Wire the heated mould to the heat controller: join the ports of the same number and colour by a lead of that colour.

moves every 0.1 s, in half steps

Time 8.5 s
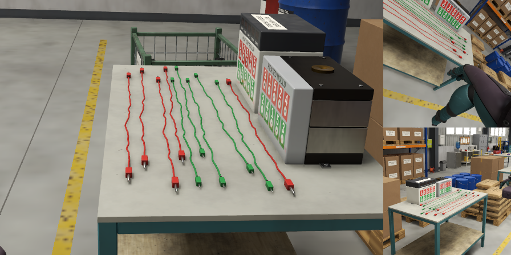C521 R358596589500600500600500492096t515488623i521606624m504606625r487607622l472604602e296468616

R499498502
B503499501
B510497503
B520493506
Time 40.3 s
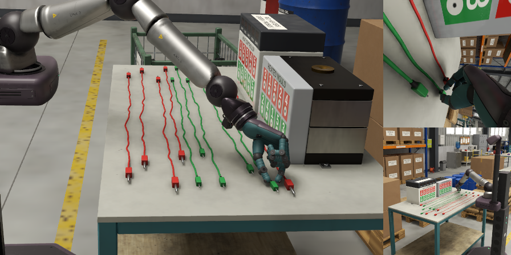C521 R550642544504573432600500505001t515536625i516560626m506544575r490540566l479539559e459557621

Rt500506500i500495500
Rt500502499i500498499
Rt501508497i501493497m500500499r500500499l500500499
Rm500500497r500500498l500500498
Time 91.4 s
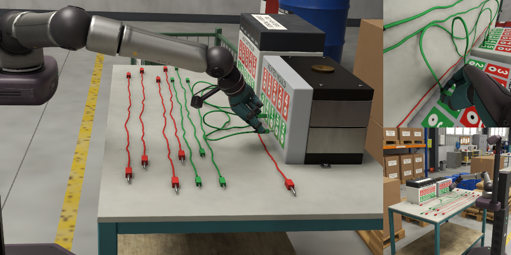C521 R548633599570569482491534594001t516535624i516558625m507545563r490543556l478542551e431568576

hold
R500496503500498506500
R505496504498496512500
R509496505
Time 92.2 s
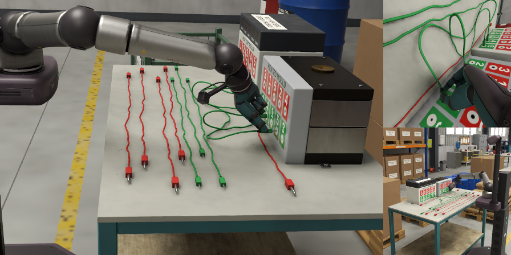C521 R550633600566573483487534593001t516535624i516558625m507545563r490543556l478542551e436568579

R512498502
R509496502t499507498i501491497
Rt499509497i502489496
Rt499512496i502487495
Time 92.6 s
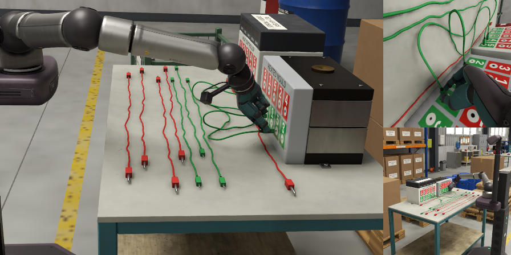C521 R552633600566573483487534593001t516535624i516557625m507545563r490543556l478542551e437569581

R502498501t500514495i503486494
Rt500516495i502485494
Rt501518494i503483493
R504498501t502527488i505474487
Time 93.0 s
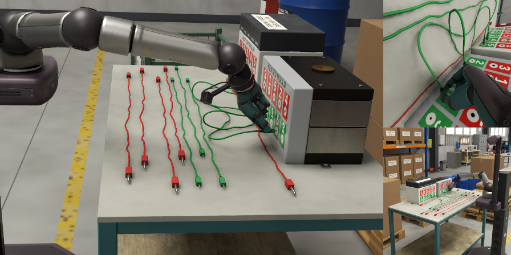C521 R552633600566573483487534593000t516535624i516557625m507545563r490543556l478542551e438569581

R514496499t503533484i507469483
R523494498t503534483i507468482
R528494500i507467481
R527496502t503532484
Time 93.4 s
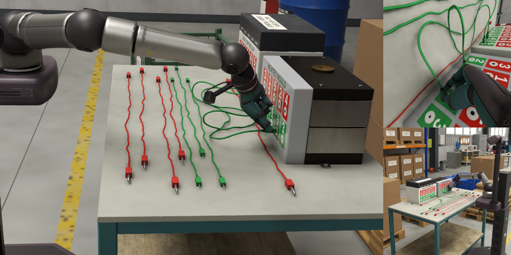C521 R554633600566573483487533593000t517537624i516557625m507545563r490543556l478542551e440570583

R521496500
R516498500
R502500501
R496502502
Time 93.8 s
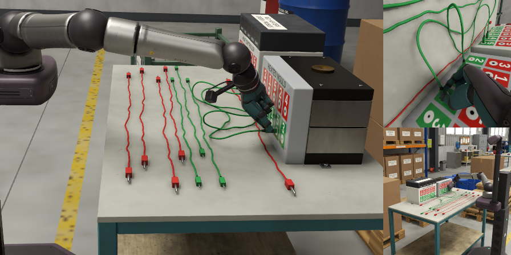C521 R554633600566573483487534593000t518537623i517557625m507545563r490543556l478542551e440570583

hold
Rt502532484i506467482
R500500503
hold
hold
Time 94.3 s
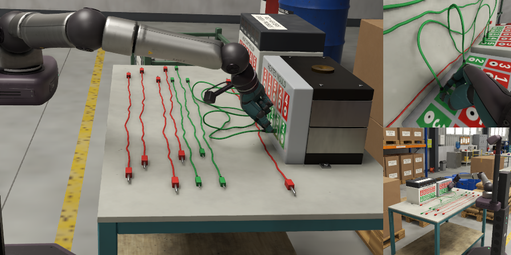C521 R554633600566573483487534593000t517537624i516557625m507545563r490543556l478542551e439570582

Rt502525489i505474488
Rt500509497i501491497
Rt500499500i500501500
Rt500497500i500503500
Rt500496500i500505500
Rt499493500i499508500m500499505r500498503l500498504
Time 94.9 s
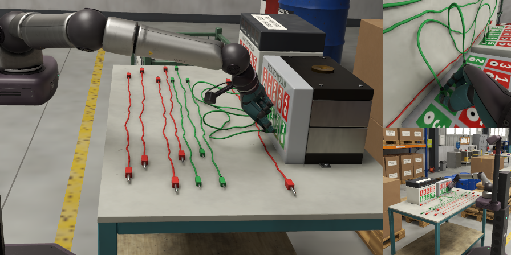C521 R554633600566573483487534593006t517532624i516561625m507545563r490543556l478542551e440570582

Rt498493500i499506500m500499504r500497504l500499503
Rt498496500m500499508r500499505l501498506
Rm499500504r500499503l500499503
Rm499501504l500500503
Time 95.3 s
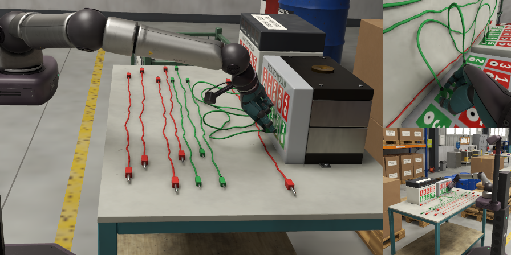C521 R554633600566573483487534593013t515527624i515566625m506544570r490541561l478540556e439570582

R496496502m500500502r500500502l500500502
R478482505m500500502r500500502
R458464507500504500500m500500502l501500502
R437442510501512496500m500500502r500500502e433436465
R427430509504524493500m500500502r500500502e417420465
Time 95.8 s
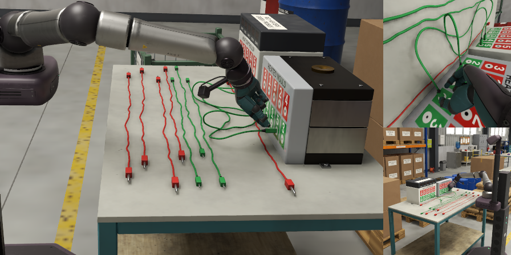C521 R549628601566572481490534594013t515527624i515566625m506544573r490541564l479540559e434564579

R427428509505534488500r500500502l500499501e408408473
R430430509507542485500e412400489
R436444504507544482500r500500501e418398504
R440456500507546480500e426400519
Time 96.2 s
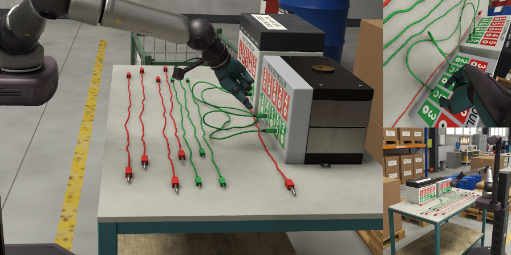C521 R538617601567568469513531594013t515527624i515566625m506543574r490540565l478539560e419548576

R445470493508544478500e439402532
R448478490508544478500e453400552
R450488484508544478500
R453496481510546479500
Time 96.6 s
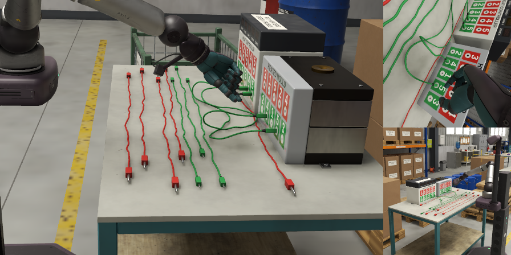C521 R529613599565562455540523589013t515527624i515566625m506543574r490540566l478539560e410531583

R454502477510546482500
R455506473513546485500
R456508468513548487500
R457510467513548490500
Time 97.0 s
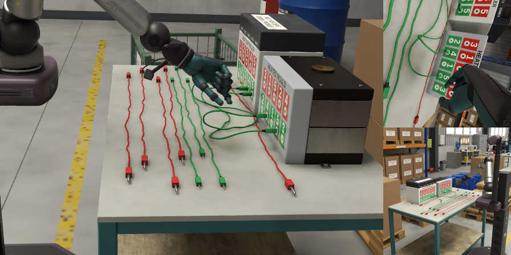C521 R522614594556560443564513576013t515527624i515566625m506543574r490540566l478539560e412518600

R460514469514548496500
R463518469514548499500
R466524472514550502500
R469528474516550503500
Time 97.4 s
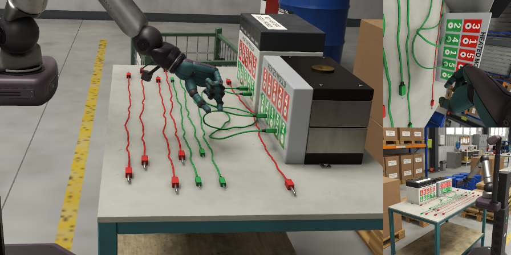C521 R515617588540564435582506557013t515527624i515566625m506543574r490540566l478539560e417513614

R475536479516548503500
R483546483514548502500
R489560488511548499500e572526563
R497568495510548498500e579538561
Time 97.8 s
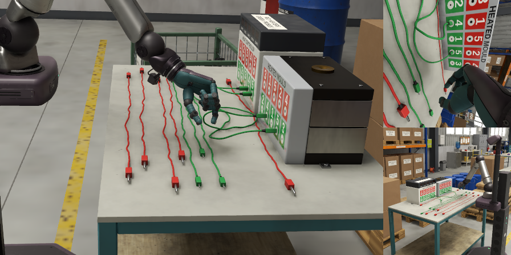C521 R512625585521571432595503532013t515527624i515566625m506543574r490540566l478539560e426514625

R498562499508542496500e571538549
R499550502505532497500e554534538
R497530500503520497500
hold
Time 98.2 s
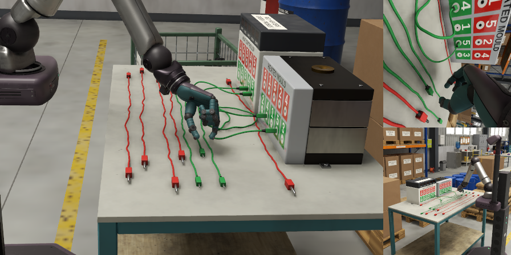C521 R511634585508573432599500512013t515527624i515566625m506543574r490540566l478539560e435520632

hold
hold
hold
R497522503
R495542503500502500500
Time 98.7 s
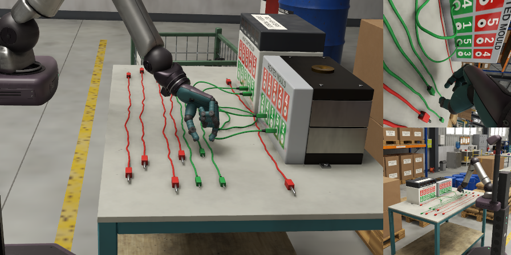C521 R511635585508573432599500511013t515527624i515566625m506543574r490540566l478539560e436521632

R495554503
R496550502
R497532500
hold
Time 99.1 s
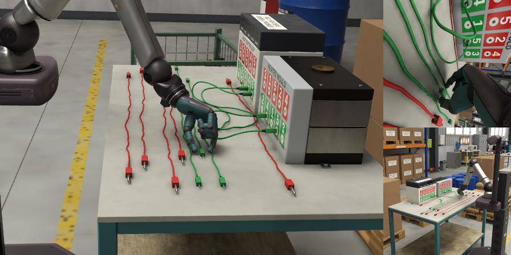C521 R511644586507573432600500510013t515527624i515566625m506543574r490540566l478539560e441526630

hold
Rt501503499i501496499
Rt501509499i501491498m500500498r500500498l501501498
Rt501514497i502486496m500500497r500500497
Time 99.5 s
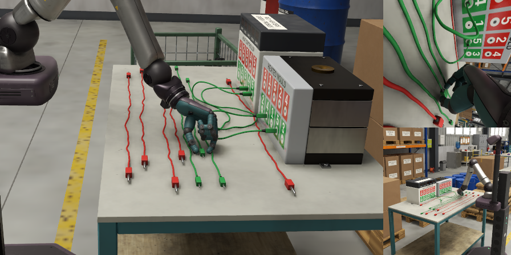C521 R511644586507573432599500510006t515532623i516561624m506543573r490541565l479539559e441526630

Ri502488496m500500497l501500497
Rt502514495i502486495m500500497r500500497l500500497
Rm500500497r500500497
Rm500500497l500500498
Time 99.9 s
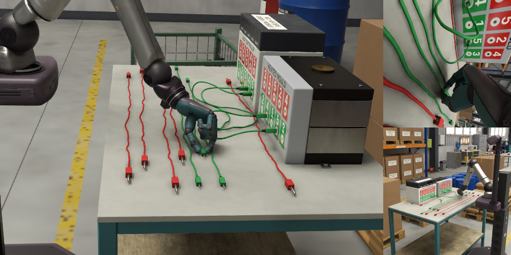C521 R511644586507573432599500510000t515536622i516558623m507544569r490540561l479540555e441526630

Rt502513496i503486495m500500497r500500497l501501498
Rm500500497l501501498
Ri503485495m500500497r500501497l500501498
hold
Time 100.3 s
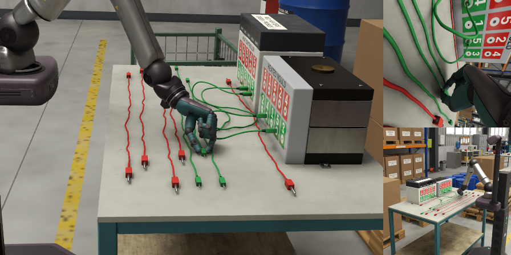C521 R511644585507573432599499510000t515536623i517557624m507544566r490541558l479541553e441526630

R497500500t502514495m500500497l500500498
R498482499500496503500t502515495i502484494m500501498r499501498l500501498
R501460498499490504500
R507444498496478505500t502513496i501487495m500501499
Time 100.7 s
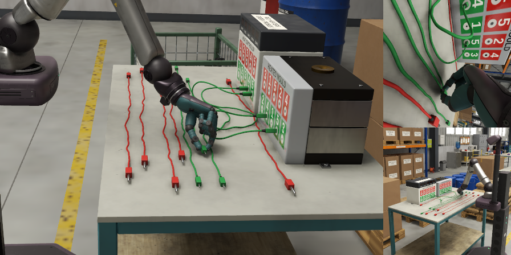C521 R511641585508573432599501513000t515535623i518557624m507545563r490542556l478542551e440524630

R510444501494468508500t501507498i499493497r500502499
R513454500491462511500t501505499i499495499
R514462499487458515500
R514466499487458518500
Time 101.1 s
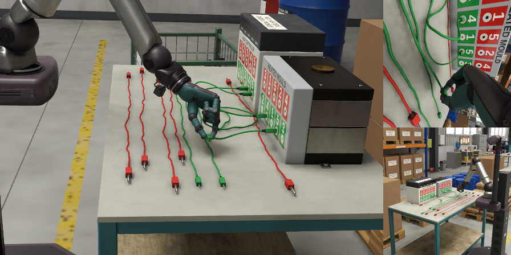C521 R514633585519570431594509534002t515535624i516558625m507545563r490543556l478542551e433519627

R513468497486460522500t501507498i501492497
R513468497486462522500
R514472499487462525500
R515474497487462525500
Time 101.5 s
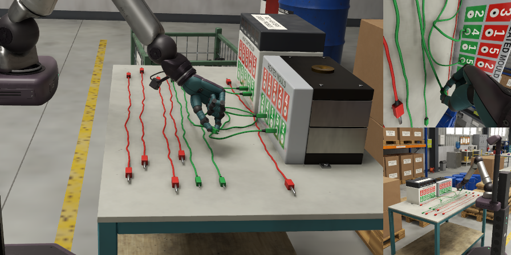C521 R517628585525567430582524552001t515535624i516557625m507545563r490543556l478542551e429517623

R517478499489462525500
R518480497491462524500
R520484498492460522500
R524488496495458519500t501510497i502490497
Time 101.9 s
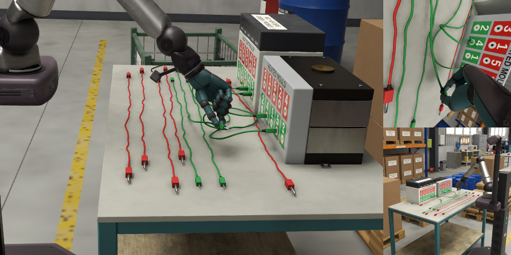C521 R521625585531567432564538567001t515535624i516557625m507545563r490543556l478542551e426518616

R524492496498456514500t501512497i502488496
R528496495502454510500t501514496i502487495
R529500496506454505500t501515495i502484494e483552402
R532506496508454499500t501517494i503482493
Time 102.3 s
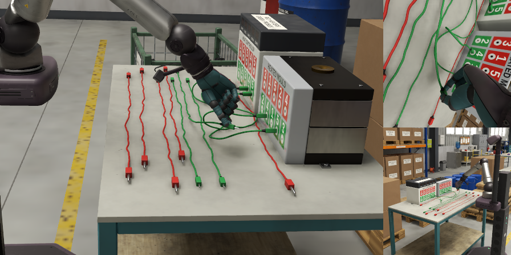C521 R526625585543569443542541581000t515536624i516557625m507545563r490543556l478542551e423524601

R535510495509454495500
R538514495509454492500i503482492
R542514493508454491500t502514495i503485494
R549518494508454491500t502513496i503486495
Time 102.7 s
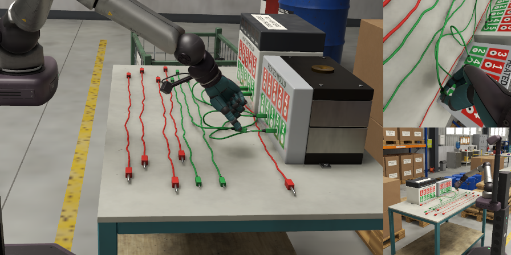C521 R533628585559570460520535591000t515536624i516557625m507545563r490543556l478542551e422536586

R556520492505456491500t501507498i501493497
R560522493502460494500
R562522495501466496500
R559520498498472499500
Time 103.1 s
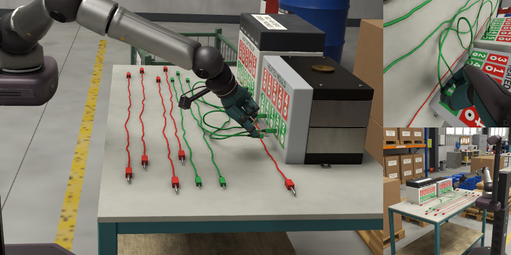C521 R544631584568569476500533594001t515535624i516558625m507545563r490543556l478542551e428553579

R551518498497478500500
R534510500497486500500
R516504500499492502500
hold
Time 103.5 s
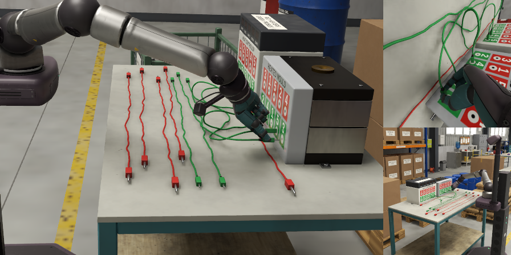C521 R550633584570569481492534594001t515535624i516558625m507545563r490543556l478542551e435561581

hold
hold
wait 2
R500498506499494502500
R505496507499490504500
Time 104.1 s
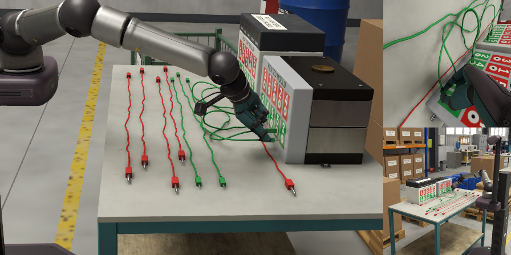C521 R550634584570569482490534593001t515535624i516558625m507545563r490543556l478542551e436561582

R508496506499490504500
R509496505
R509498502
R510498503
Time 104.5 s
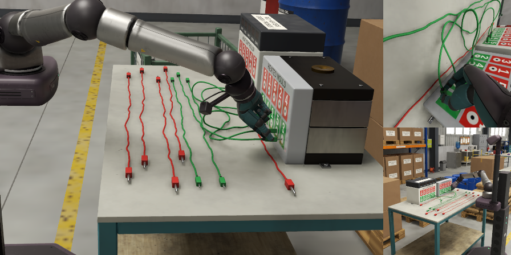C521 R552633585569571484487534593001t515535624i516558625m507545563r490543556l478542551e439563584

R512498502
R512498502t499506498i501491497
R510496501t499507498i502490497
R507496501500500500500t498509497i502488496
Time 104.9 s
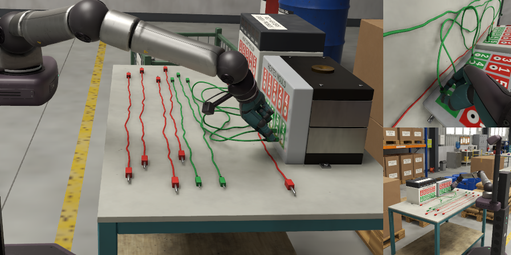C521 R553633585569571484486534593001t516535624i516557625m507545563r490543556l478542551e440565585

Rt498512496i502487495
R502498501t499514495i502485494
Rt500516494i503483493
Rt500518494i503482493
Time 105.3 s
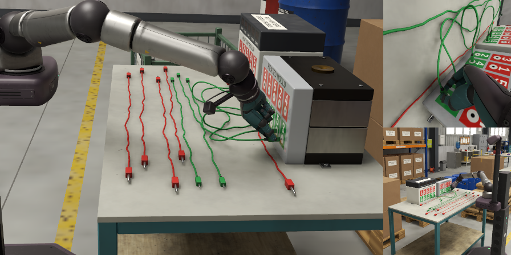C521 R554633585569571484486534593000t515536624i516557625m507545563r490543556l478542551e441565585

R506498502t501526489i505473487r500500501
R514496499t503531485i507468483
R524494499t503532484i507467481
R531494500
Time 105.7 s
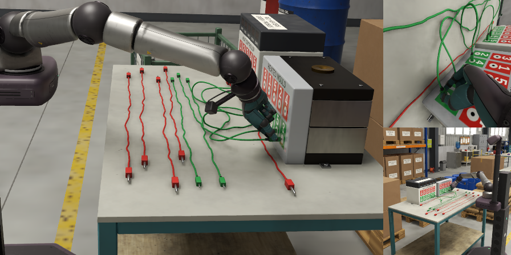C521 R555633585568571484486534593000t516537623i516557625m507545563r490543556l478542551e442566586

R530496502r500500499
R524498499t503532484i506468482
R513498500
R502500501
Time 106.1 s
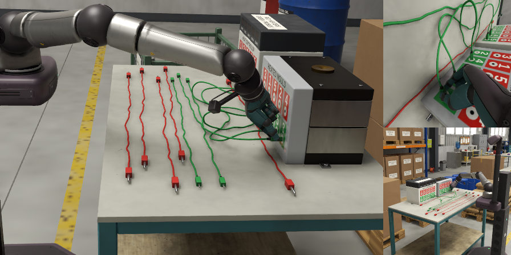C521 R556633585568572484486534593000t518538623i517558625m507545563r490543556l478542551e445568588

R495502503
hold
hold
hold
hold
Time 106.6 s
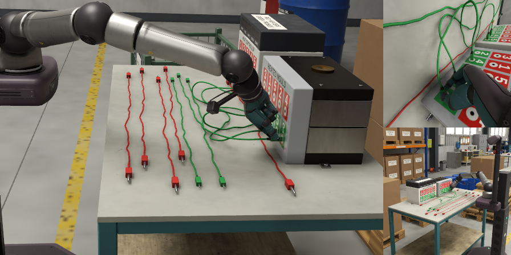C521 R556633585569571484486534593000t517537623i517557625m507545563r490543556l478542551e443566587

Rt502525489i504475488
Rt500509497i501491497
Rt500499500i500501500
Rt500497500i500503500
Rt500496500i500505500
Rt499493500i499507500m500499505r500498504l500499504
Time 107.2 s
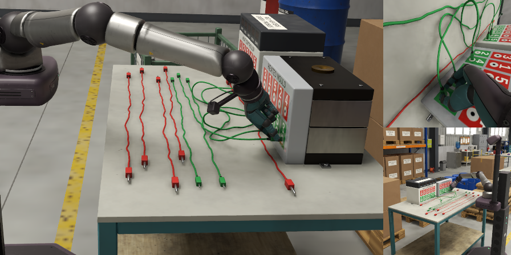C521 R556633585569571484486534593005t517533624i517561625m507545563r490543556l478542551e443567587

Rt498493500m500499504r500499503l500499503
Ri499503500m500498508r500498507l501498506
Rt499499501m500498505r500499504l500500503
Rr500500504l500500503
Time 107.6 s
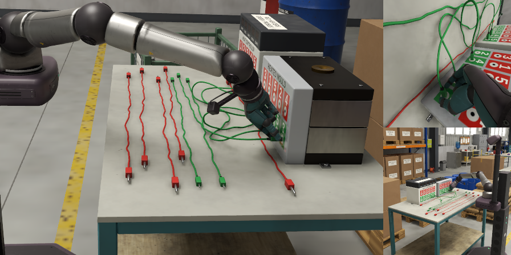C521 R556633585569571484486534593012t515527624i515566625m507542570r490541562l478540556e443567587

R494496500m500500502r500500502l500500502
R478482505m500500502r500500502
R458466507r500500502
R437442507503504503500m499501502r500500502l500500501
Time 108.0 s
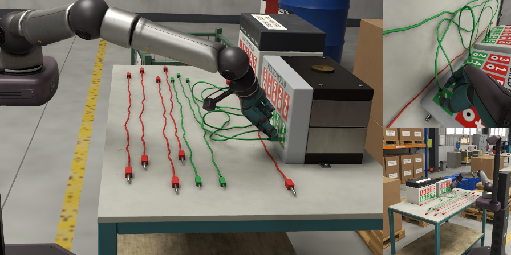C521 R552630586569571484487534593011t515528625i515566625m507542572r490541565l478540558e440563585

R423426508506508505500r500499501
R415412515511514509500r500499501
R411408525513518513500m500501501l501499501
R418418554516526518500
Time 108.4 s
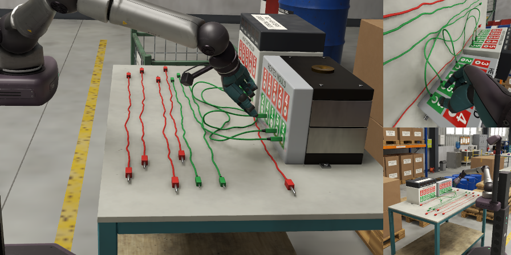C521 R539616588564575483493528596011t515528625i515566625m506543574r490540566l479539559e427548582

R429438584516530524500
R443464614518532528500
R457482629515534528500
R464494637512534529500
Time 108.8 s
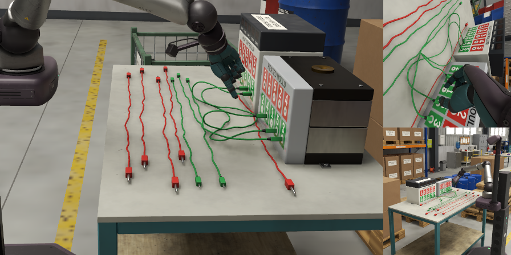C521 R529611606548585480507519598012t515528625i515566625m506543574r490540566l479539560e422533588

R470500639511534527500
R470502639509536526500
R470504639508536525500
R470502639509536523500
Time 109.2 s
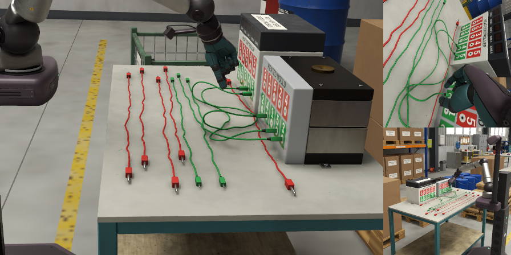C521 R523612629529593476524517596012t515528625i515566625m506543574r490540566l479539560e424524602

R470504639508536522500
R471504637507536519500
R471504637508538515500
R468504638511538512500
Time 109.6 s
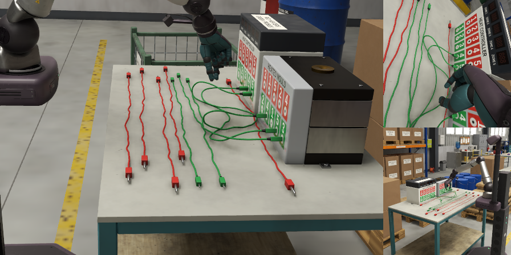C521 R518613652514596476542516589012t515528625i515566625m506543574r490540566l479539560e426518616

R468504638512538510500
R468504635516536509500
R468504635519536505500
R468504632523536504500
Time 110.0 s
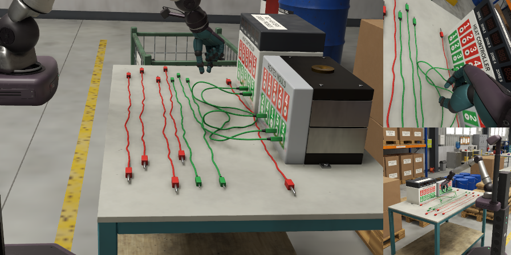C521 R512614675505598483559511580012t515528625i515566625m506543574r490540566l479539560e426514629

R466504634526536503500
R468504632529536503500
R467506629530536504500
R467506626533536504500
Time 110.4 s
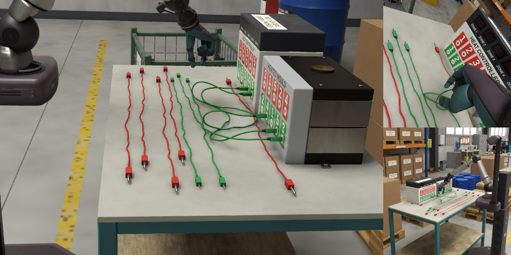C521 R507615697500600498575501567012t515528625i515566625m506543574r490540566l479539560e425512640

R470504623535534505500
R469504621536532507500
R471504619538532508500
R469506618536532510500
